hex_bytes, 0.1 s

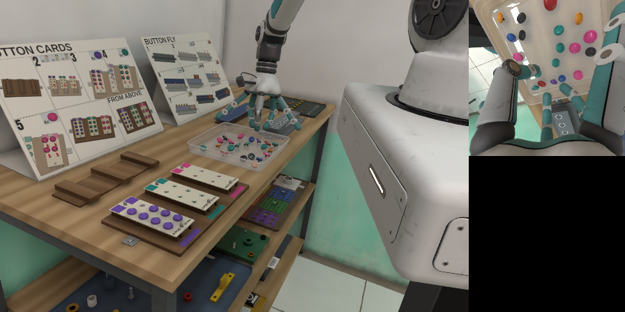R 97 325 957, -4 98 -20, 18 20 96, 49, tips 0 -32 147, 113 -36 129, 19 26 147, -19 27 147, -113 -37 129. Base. Camera 393, 3 41 91, 100 -8 0

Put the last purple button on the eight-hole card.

7EF80D80681C7CA71FB03800800800800800800800800800800800800800800800800800800
